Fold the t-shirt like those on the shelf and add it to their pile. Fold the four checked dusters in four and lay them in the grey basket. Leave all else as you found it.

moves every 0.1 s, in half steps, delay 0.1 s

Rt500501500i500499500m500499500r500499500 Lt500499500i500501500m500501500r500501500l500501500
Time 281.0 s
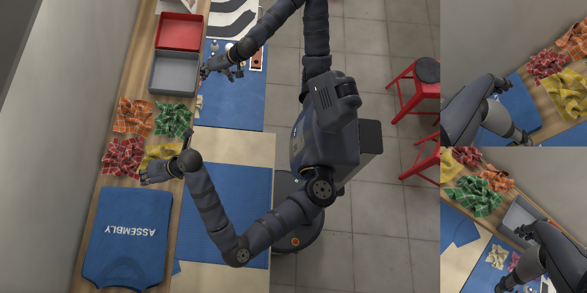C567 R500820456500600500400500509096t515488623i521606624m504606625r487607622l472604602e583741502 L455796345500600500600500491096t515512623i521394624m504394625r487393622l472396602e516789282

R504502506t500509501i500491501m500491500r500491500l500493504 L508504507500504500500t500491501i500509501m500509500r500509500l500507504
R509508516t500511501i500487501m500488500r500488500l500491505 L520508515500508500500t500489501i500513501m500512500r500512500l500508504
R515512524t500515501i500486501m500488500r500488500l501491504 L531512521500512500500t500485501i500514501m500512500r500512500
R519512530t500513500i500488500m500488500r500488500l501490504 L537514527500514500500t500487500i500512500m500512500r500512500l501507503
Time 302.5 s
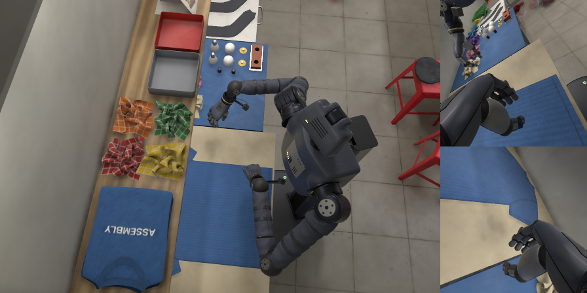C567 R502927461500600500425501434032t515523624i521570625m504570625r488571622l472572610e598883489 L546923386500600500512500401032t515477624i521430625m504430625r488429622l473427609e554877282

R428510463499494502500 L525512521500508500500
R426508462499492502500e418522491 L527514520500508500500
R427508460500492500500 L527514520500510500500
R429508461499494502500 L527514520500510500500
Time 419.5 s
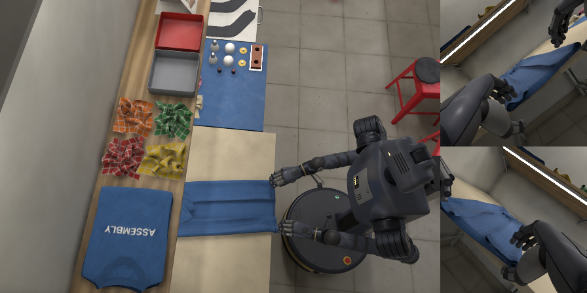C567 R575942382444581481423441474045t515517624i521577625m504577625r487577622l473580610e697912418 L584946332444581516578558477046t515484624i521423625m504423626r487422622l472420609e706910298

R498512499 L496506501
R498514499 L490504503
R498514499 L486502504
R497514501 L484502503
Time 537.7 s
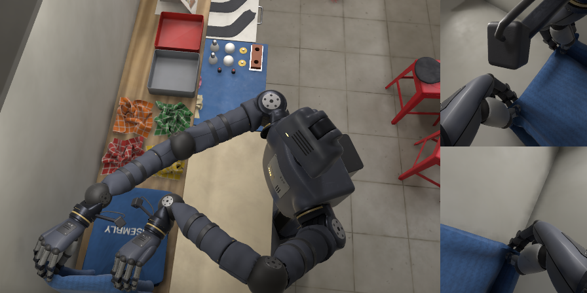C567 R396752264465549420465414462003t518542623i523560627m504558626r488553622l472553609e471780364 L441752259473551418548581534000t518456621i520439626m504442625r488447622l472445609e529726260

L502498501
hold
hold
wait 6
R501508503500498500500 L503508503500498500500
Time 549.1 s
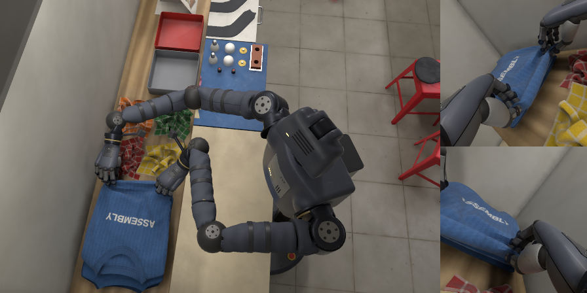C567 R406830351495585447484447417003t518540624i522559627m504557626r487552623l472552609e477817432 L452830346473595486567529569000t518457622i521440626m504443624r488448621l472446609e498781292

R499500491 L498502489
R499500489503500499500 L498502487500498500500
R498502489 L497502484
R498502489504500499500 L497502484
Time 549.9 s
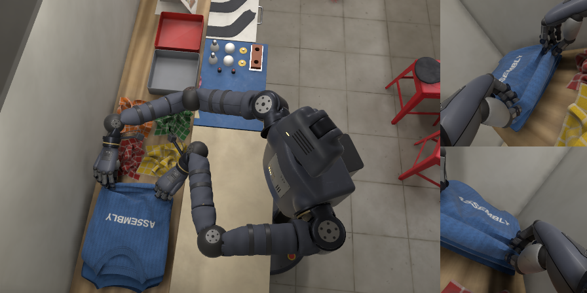C567 R405831348496586450483450415003t518540624i522559627m504557626r487551622l472552609e476816430 L451831341473595485566529570000t518457622i521441626m504443624r488448621l472446609e498781289

hold
hold
hold
hold
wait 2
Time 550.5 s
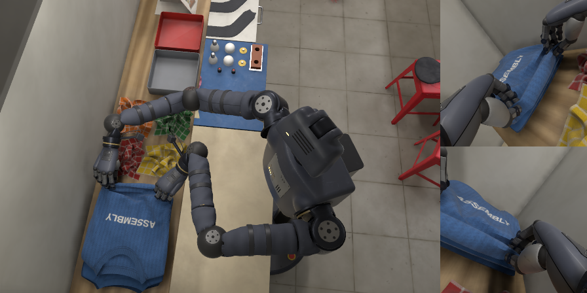C567 R405831348496586450483450415003t518540624i522559627m504557626r487551622l472552609e476816430 L451830341473595485565529570000t518457622i521441626m504443624r488448621l472446609e498781288

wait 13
Rt500520491i498485494m500495497r500502500l500503501 Lt499485493i499513495m500503498r499497501l500497501
Rt498502498i498498498m500505499r500512500l499511501 Lt498502499i499501498m500494500r499489501l499490501
Rt497485501i499510499m500514500r500517500l500519500 L500502500t497518502i500489500m500486501r500482501l499483500
Rt497480501i499513499m500515500r500519499 Lt497523502i500486500m500485501r501486500l500483499
Rt497479501i500514499m500513500 Lt497524502i500486500r501490500
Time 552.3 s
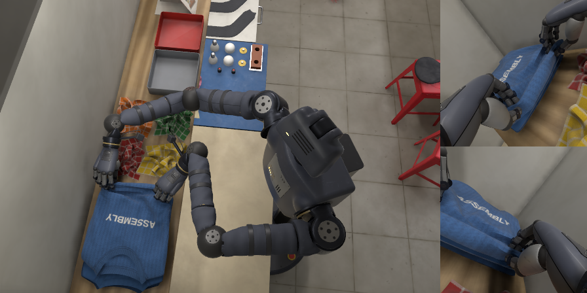C567 R405831348496586450483450415015t517534624i521564625m504566625r487564622l472566610e476816430 L451831341473595485565529570015t517465623i521436625m504434625r487435622l471434610e498781288

Rt499488500i500507500m500505500l501507500 Lt499511501i500493500r500494500l501493500
Rt500496500i500502500 Lt500503500i500499500l501497500
Rt500501500 Lt500498500
hold
R499498502 L500498500
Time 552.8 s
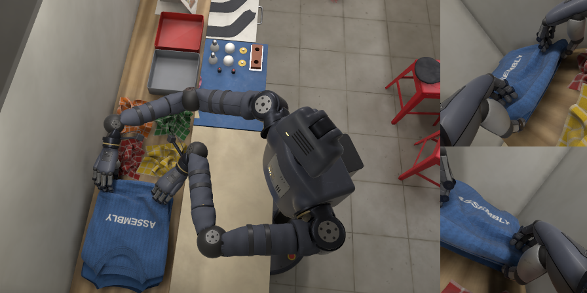C567 R405831347496586450483450415039t515519624i521573625m504574625r487573621l473575610e476816429 L451831341473595485565529570039t515480624i521427625m504427625r488427622l473425609e498781288

Rt500501500
R501498503 L499498502
hold
R501498503 L501498503
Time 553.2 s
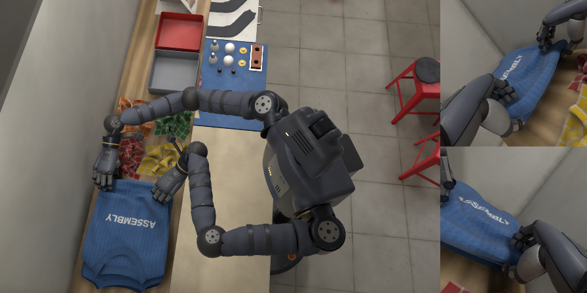C567 R405831348496586450483450415038t515521624i521573625m504574625r487573621l473575610e476816430 L451830341473595485565529570038t515480624i521427625m504427625r488427622l473425609e498781289

L501498503
R499498502
R501494503 L500494500500502500500
R501488503502502501500 L501488503
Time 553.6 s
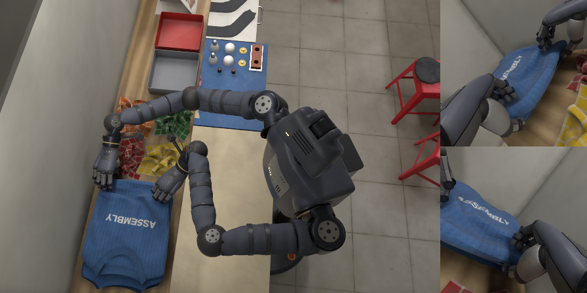C567 R405830348496586450483450415038t515521624i521573625m504574625r487573621l473575610e476816430 L451830342473595485566529570038t515480624i521427625m504427625r488427622l473425609e498781289

R501480503504504499500 L501480503500504500500
R501474503504504499500 L503474503503508499500
R503468503504504499500 L501468503503510499500
R501464503505506498500 L501466503503510499500
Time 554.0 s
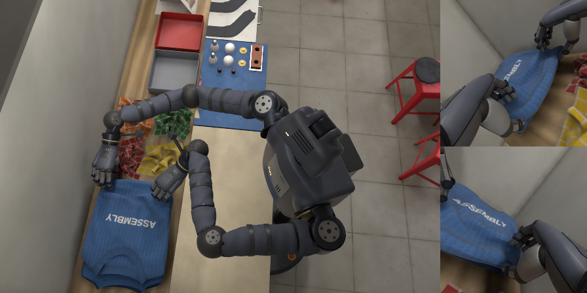C567 R405826349494588452481452414038t515521624i521573625m504574625r487573621l473575610e475814431 L451825343473596487569528567038t515480624i521427625m504427625r488427622l473425609e498779288

R501464503505508498500 L501466503503510499500e503476486
R501468503506506500500 L501468503503510499500e503472491
R501472503504504499500 L501472503502508501500e503480491
R501478503504504499500 L501478503502506501500
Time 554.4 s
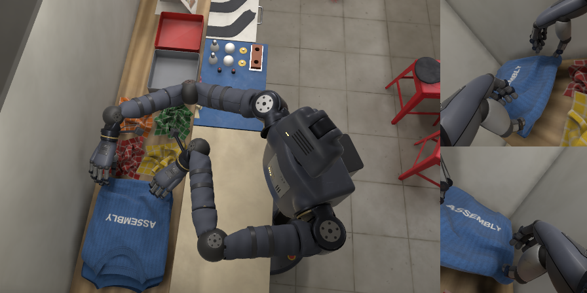C567 R405818350493590457477456413038t515521624i521573625m504574625r487573621l473575610e474809433 L451818344473596491574527562038t515480624i521427625m504427625r488427622l473425609e499774285

R499486502 L499486502
R500496500
hold
hold
hold
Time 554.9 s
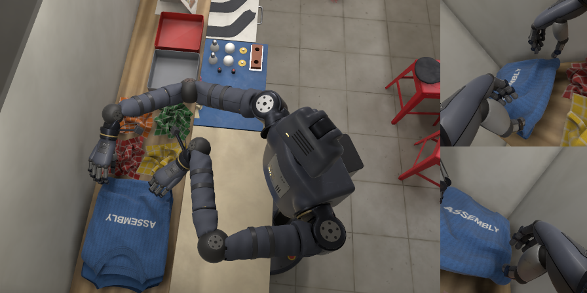C567 R405816350493590458475457413038t515521624i521573625m504574625r487573621l473575610e474808434 L451816344473596492575526561038t515480624i521427625m504427625r488427622l473425609e499772284

hold
B498500495
B495500483
B490500468
R506496508 L504498506500502500500 B486501454
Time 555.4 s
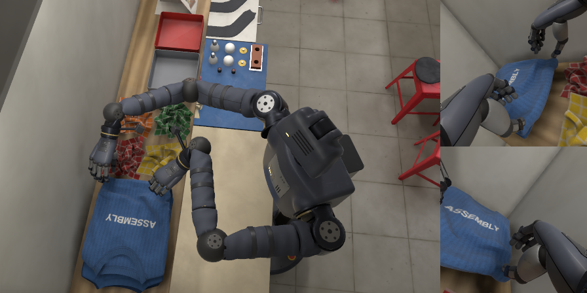C567 R406816353492591458474458413038t515521624i521573625m504574625r487573621l473575610e476808436 L451816346473596493576526559038t515480624i521427625m504427625r488427622l473425609e498772286

R507496511 B482501443
R505496510498502499500 L506496508 B479501435
R505498504 B477501431
L503498499 B477502428
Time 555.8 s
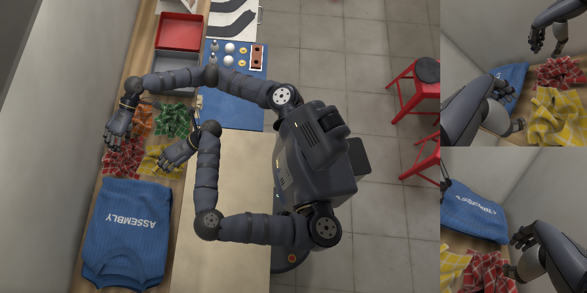C567 R416816385485590460459457419038t515521624i521573625m504574625r487573621l473575610e499808454 L460816370472596497585526545038t515480624i521427625m504427625r488427622l473425609e496772302

B478502430
B480501437
B482501446
B485501454
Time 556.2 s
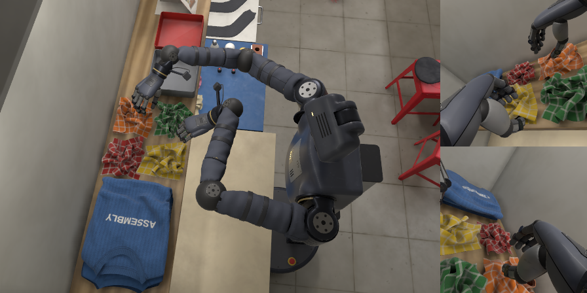C567 R437816421477590463443457430038t515521624i521573625m504574625r487573621l473575610e532808471 L476816397472596503593526526038t515480624i521427625m504427625r488427622l473425609e496772323

R496500494 B489501467
R496500494 L498500495 B494500482
R494502494
R492502493 L492502493
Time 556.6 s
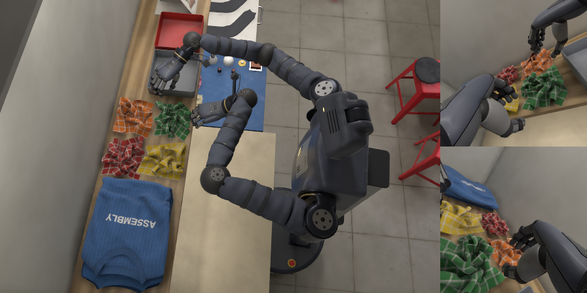C567 R450815437473590466436457437038t515521624i521573625m504574625r487573621l473575610e550808477 L487815409472596506595526516038t515480624i521427625m504427625r488427622l473425609e499772333

R493502496
hold
hold
hold
